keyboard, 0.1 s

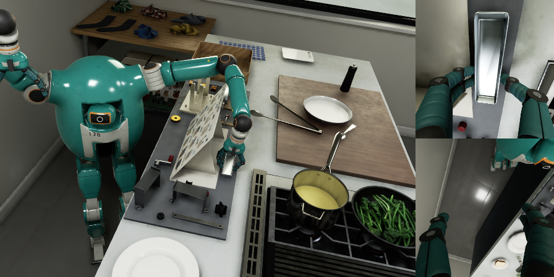R -544 673 1006, 0 100 0, 94 0 33, 126, tips 0 -75 146, 12 74 147, -12 74 147. L 195 1046 1141, -12 99 2, 97 12 -19, 42, tips 0 35 145, 12 -24 147, -12 -24 147. Base. Camera 1078, 6 62 78, 99 -10 0

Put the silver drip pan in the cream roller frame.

L> r1 x17 thumb 0 -5 -1 index 0 3 -1 middle 0 3 -1
